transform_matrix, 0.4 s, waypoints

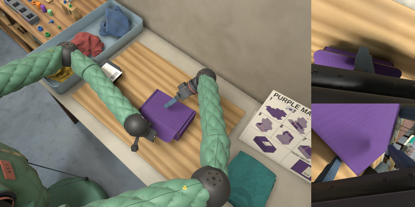R 802 -126 115, -64 35 -69, -76 -16 63, 110. L 622 -162 79, 29 -2 -96, -18 98 -8, 0. Base. Camera 375 -477 1108, 32 35 -88, 72 -69 -1
right matrix: -0.106 -0.763 -0.637 0.802 -0.925 -0.160 0.346 -0.126 -0.366 0.626 -0.689 0.115; gripper: 0.110
left matrix: -0.941 -0.178 0.289 0.622 -0.193 0.981 -0.023 -0.162 -0.279 -0.077 -0.957 0.079; gripper: 0.000
base: 0.000 0.000 0.000

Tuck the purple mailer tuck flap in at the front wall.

right matrix: -0.148 -0.671 -0.727 0.804 -0.937 -0.140 0.320 -0.125 -0.317 0.728 -0.608 0.119
left matrix: -0.913 -0.173 0.368 0.647 -0.185 0.983 0.003 -0.157 -0.363 -0.066 -0.930 0.103
